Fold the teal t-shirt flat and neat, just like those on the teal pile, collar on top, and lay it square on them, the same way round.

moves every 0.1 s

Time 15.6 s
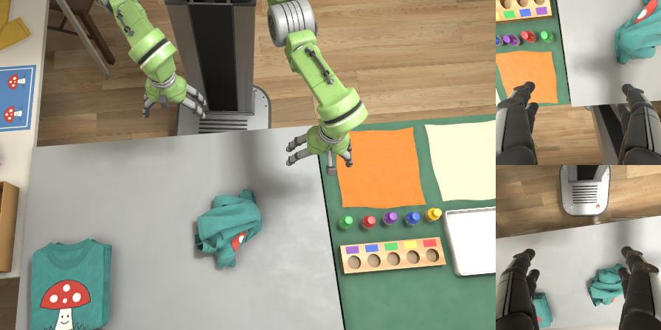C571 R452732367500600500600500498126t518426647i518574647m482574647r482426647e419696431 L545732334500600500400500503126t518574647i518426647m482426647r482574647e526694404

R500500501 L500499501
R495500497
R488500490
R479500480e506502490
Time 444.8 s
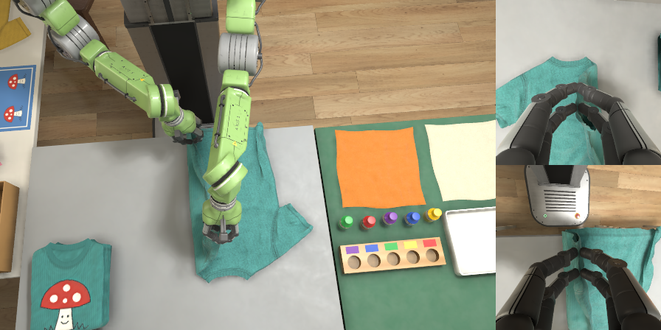C571 R458777366518598505598482512000t519493647i518509648m482510646r482494646e386719412 L484756289490593464401489498000t519503646i518494647m482491647r482506648e495702388

R508504501 L524515503500501500500
R507505501 L523517504500501501500
R506506501 L522519504
R506506502 L519521504500501500500
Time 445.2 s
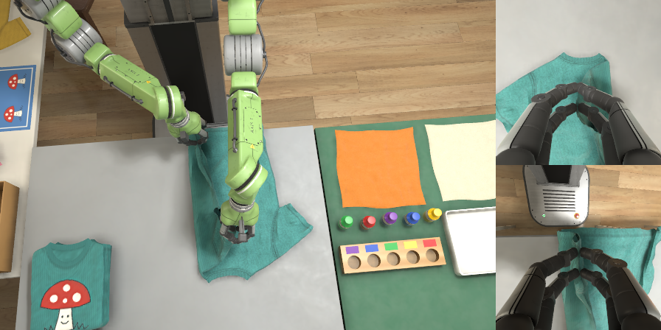C571 R461780366517598505598483512000t519493647i518509648m482510646r482494646e388719410 L493764290488593465401488500000t519503646i518494647m482491647r482506648e497705389

R505506502 L516522503
R504506501500500501500 L514523502499501500500
R503506501 L512523502
R503506501 L509520502500501500500
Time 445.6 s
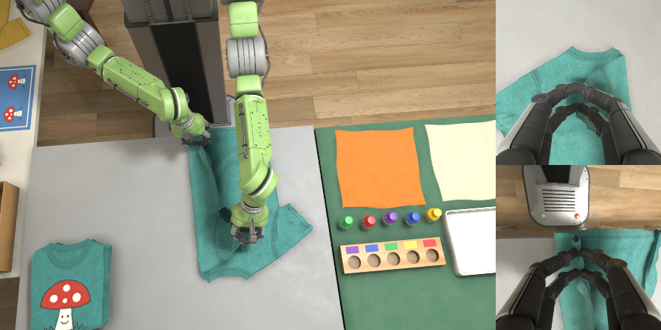C571 R463782367516599505598484512000t519493647i518509648m482510646r482494646e390720408 L499773290488593464401487501000t519503646i518494647m482491647r482506648e499707389

R502504501 L506515501
L502508501
hold
R499500501
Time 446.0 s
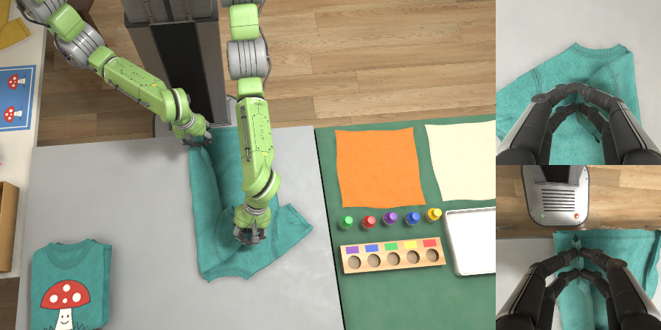C571 R463783367516599505598484512000t519493647i518509648m482510646r482494646e390720408 L500778290488593465401487502000t519503646i518494647m482491647r482506648e499708388

hold
hold
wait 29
R501502501499500503500 L501505501500501503500
R502505501498500506500 L501511501501502505500
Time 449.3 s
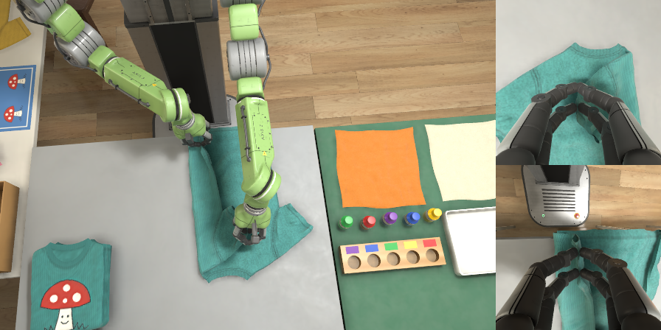C571 R463784367516599505598484512000t519493647i518509648m482510646r482494646e391720407 L500778290487593465401487502000t519503646i518494647m482491647r482506648e500708388

R502506501498500507500 L502513500501502505500
R502506500499499508500 L502513501501502505500
R502506501499499508500 L502513501501502505500
R502506502498500507500 L502512501501502505500
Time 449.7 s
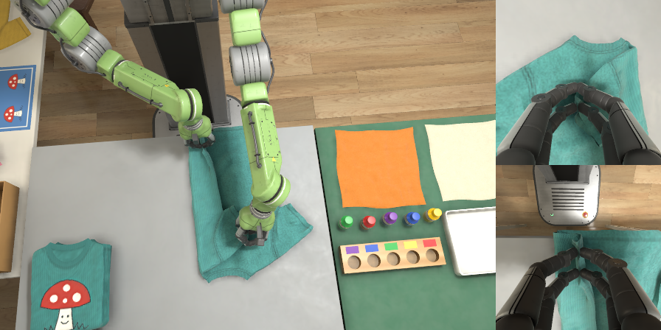C571 R464787366504600503599495513000t519493647i518509647m482510646r482494646e395721404 L501784290479592467402479505000t519503646i518494647m482491647r482507648e502709385

L501507501
L500502501500500501500
hold
hold
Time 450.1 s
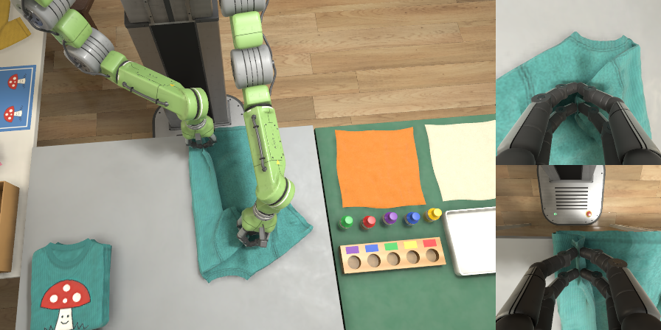C571 R464788367500600501599500512000t519493647i518509647m482510646r482494646e397721403 L501787290475591468403476506000t519503646i518494647m482492647r482507648e502709384

hold
R500500500
hold
Rt500531479i500456466m500459471r500540468 Lt500470479i500544466m500543469r500456465
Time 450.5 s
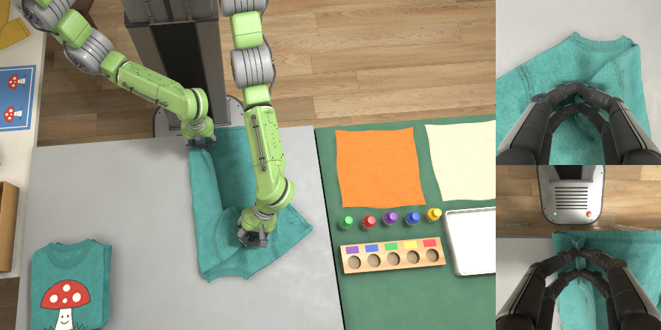C571 R464788367500600501599500512000t519493647i518509647m482510646r482494646e397721403 L501787290475591468403476506000t519503646i518494647m482492647r482507648e502709384

R501500501t500521487i500467478m500470482r500529480 L500499501t500481487i500532478m500532480r500467478
R502500501t500503496i500490493m500491495r500506495 L501498502t500500496i500508493m500509494r500492493
R502500501501500500500t500491500i500506499m500506501r500490500 L502498502t500513500i500491499m500493500r500508499
R502500501t500490500i500509499m500508501r500489500 L502499501t500512501i500489500m500491500r500510499
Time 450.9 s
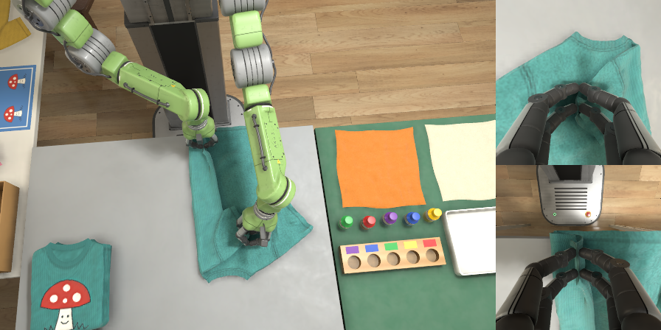C571 R465788367500600502599500512005t519489646i518510646m482510645r482490645e398721403 L502786291475591468403476506003t519510645i518491645m482490645r482510646e502709384

Rt499490501i500511501m500510502r500488501 Lm500490501r500511500
Rt500496501i500506501m500505501r500495501 Lm500495501r500506501
Rt500500501i500501501 Lr500501500
Ri500499500m500499500 Lm500501500
Rt500501500r500501500 Lm500501500
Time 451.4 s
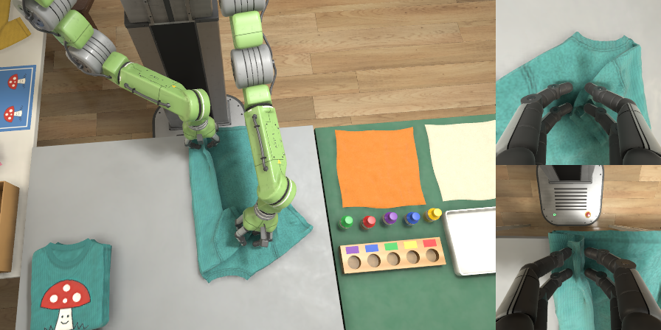C571 R465788367500600502599500512017t519483647i518517647m482517647r482483647e398721402 L502786291475591468403476506017t519517647i518483646m482483647r482517646e503709384

hold
hold
R506499502499499499500 L506499502
R512498504499499497500 L512497502
R512494503499500496500 L513493503
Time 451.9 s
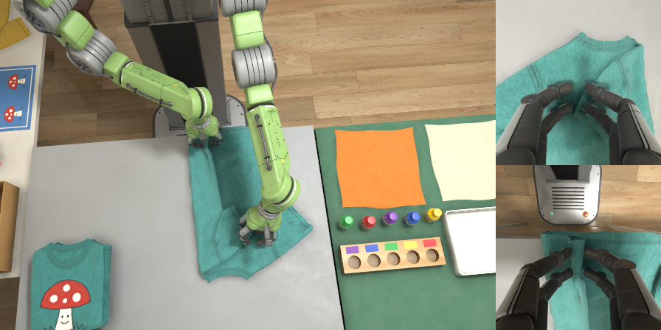C571 R469788367502600501599497513017t519483647i518517646m482516647r482483646e399721402 L505786291475591468403476506017t519517647i518483646m482483647r482517646e503709384

R509489501499500496500 L512488504
R506483499499500497500 L509482507500499499500
R502479496499500498500 L506476507
R499480493497501498500 L505478509502499498500
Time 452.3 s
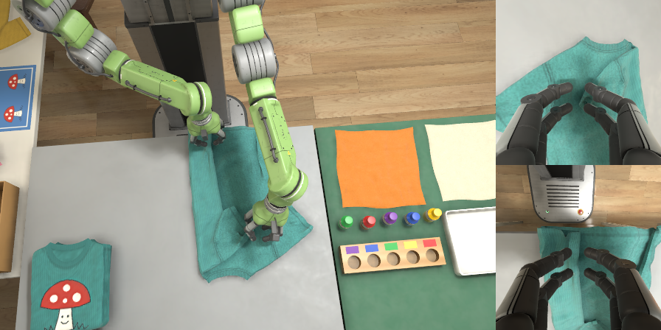C571 R471781366506600500599494513017t519483647i518517646m482516647r482483646e399720402 L509779293476591467403476505017t519517647i518483646m482483647r482517646e504708387

R498482491496501499500 L506481511503498498500e499499507
R497484488495501500500 L506484513503497498500
R497484485495501500500 L507485515503497498500
R495485482495501499500 L508487518503497498500
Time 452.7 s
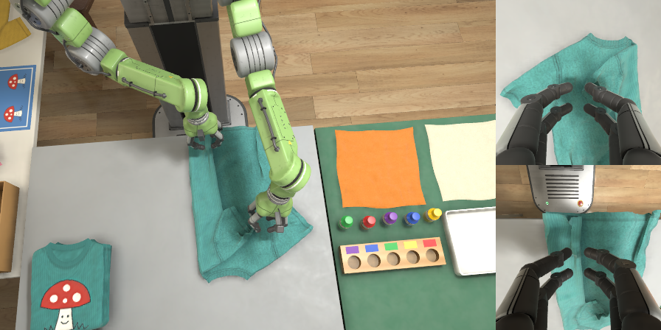C571 R470773360507599492599493512017t519483647i518517646m482516647r482483646e398720402 L512771299480594470402479500017t519517647i518483646m482483647r482517646e503707391

R494486479495500499500 L508488520503498498500
R492487476495500500500 L507490522503498498500
R492488474495501500500 L507493523503497498500
R493492477495501500500 L506496520502498498500
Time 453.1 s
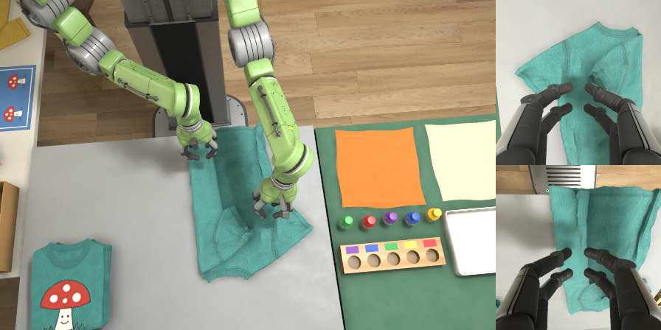C571 R467768349508599486599494512017t519483647i518517646m482516647r482483646e399719402 L516768308484595473402482495017t519517647i518483646m482483647r482517646e502706397

R494494483 L505497515502499499500
R496497491498500500500 L503499508
hold
L499500501
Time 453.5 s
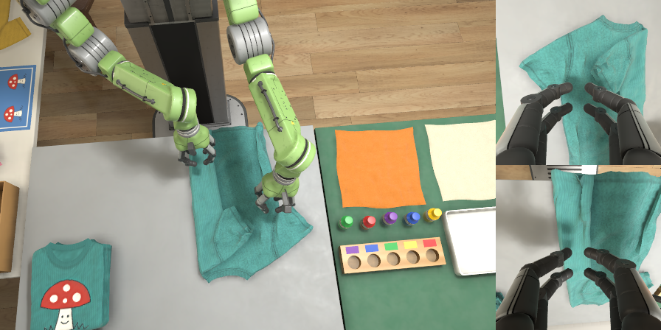C571 R466767345508598484599494512017t519483647i518517646m482516647r482483646e400719401 L517768311485596475402483495017t519517647i518483646m482483647r482517646e501706400

hold
hold
hold
B500503500
B500514500
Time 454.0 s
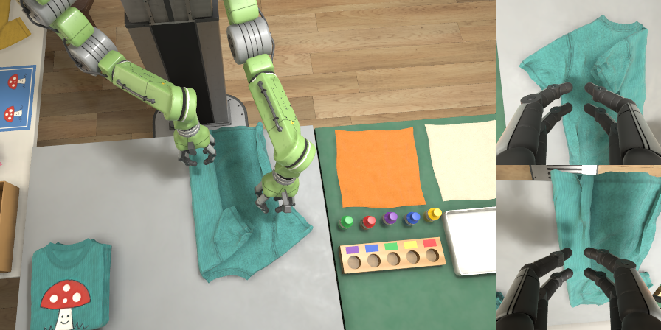C571 R466767346508598483599494512017t519483647i518517646m482516647r482483646e400719401 L517767311485596475402483495017t519517647i518483646m482483647r482517646e501706400

B500528500
B500540500
B500547501
B500549501
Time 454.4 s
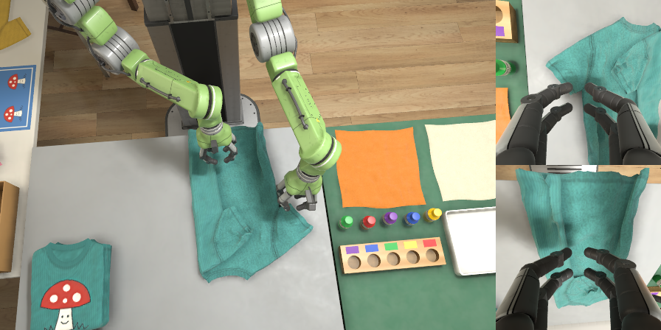C571 R481767347508598483599493512017t519483647i518517646m482516647r482483646e415719402 L532767313485596475402483495017t519517647i518483646m482483647r482517646e516706401

B500545500
B500535500
B500522500
hold
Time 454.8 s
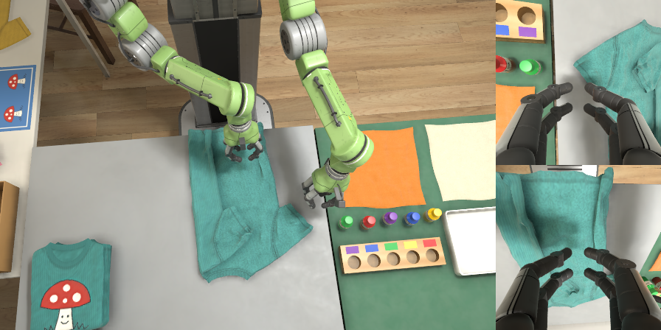C571 R498767349507598483599495512017t519483647i518517646m482516647r482483646e430719405 L550768314484595475402482494017t519517647i518483646m482483647r482517646e532706403

hold
R496499500
L500499501
L504500501500499500500
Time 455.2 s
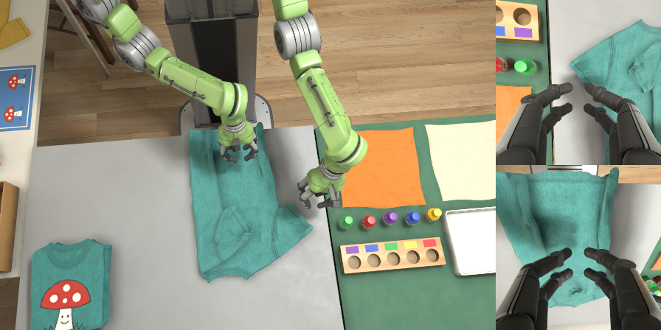C571 R495767348509598483599493512017t519483647i518517646m482516647r482483646e430719404 L547767314485596475402483494017t519517647i518483646m482483647r482517646e532706403

hold
hold
hold
hold
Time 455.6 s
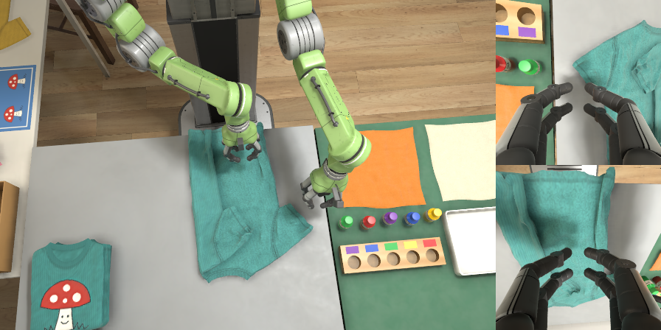C571 R497767349508598483599494512017t519483647i518517646m482516647r482483646e430719404 L548768314485596475402483494017t519517647i518483646m482483647r482517646e532706403

hold
hold
R500503501e500503500 L500503501e500503500
R501509501e500510500 L501509501e500510500
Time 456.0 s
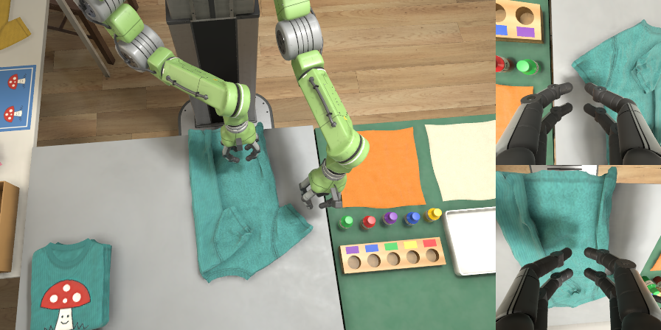C571 R496768349508598483599494512017t519483647i518517646m482516647r482483646e430719404 L548769314485596475402483494017t519517647i518483646m482483647r482517646e532706403

R500514501e500515500 L500514501e500515500
R499513501e500514500 L499513501e500514500
R499507501e500508500 L499506501e500508500
hold
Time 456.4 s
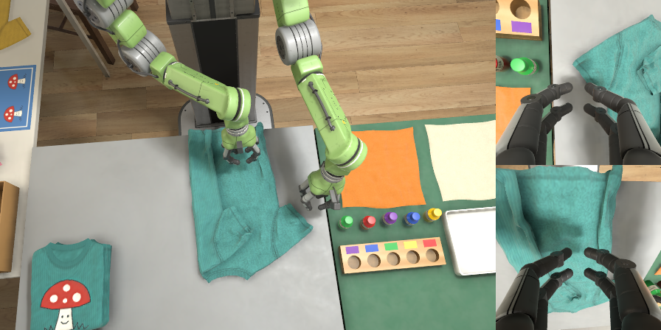C571 R497773348508598483599494512017t519483647i518517646m482516647r482483646e430724404 L548773314485596475402483494017t519517647i518483646m482483647r482517646e532711403

hold
hold
hold
R492498494499500500500t500498500i500502500m500502500r500498500 L494500504501500499500
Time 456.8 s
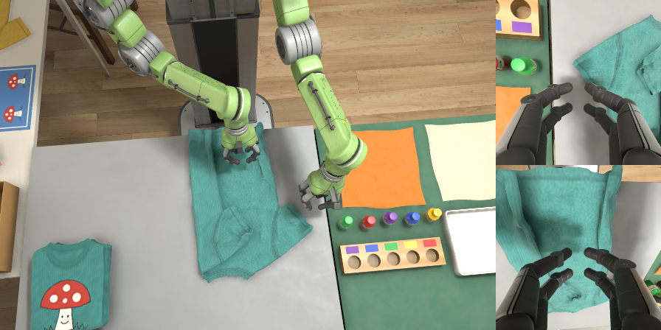C571 R497773349508598483599494512017t519483647i518517646m482516647r482483646e430724404 L548773314485596475402483494017t519517647i518483646m482483647r482517646e532711403

R483497487i500503500m500503500 L488499509502499499500
R475496479498500499500t500498500r500498500 L481498515504499498500
R472495473497500499500 L476498519505499497500
R473495470496501500500 L474499522506499497500
